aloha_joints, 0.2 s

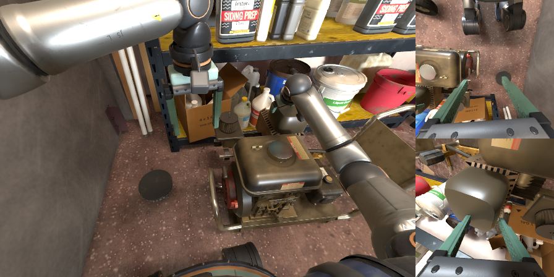R joints 39 41 -17 84 19 -84 9, 590 -480 606, 51 -39 -77, 18 92 -35, 66. L joints 111 -4 -87 71 -70 98 -103, 403 -78 771, 0 0 -100, 0 100 0, 80. Torso joints 20. Camera 116 -22 1040, 66 -19 -73, -28 -96 0
[1.943, -0.069, -1.524, 1.244, -1.223, 1.705, -1.796, 1.00, 0.682, 0.713, -0.292, 1.460, 0.330, -1.464, 0.160, 0.82, 0.020]

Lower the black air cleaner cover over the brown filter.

[1.943, -0.071, -1.524, 1.241, -1.223, 1.706, -1.798, 1.00, 0.682, 0.710, -0.292, 1.449, 0.335, -1.460, 0.157, 0.70, 0.020]
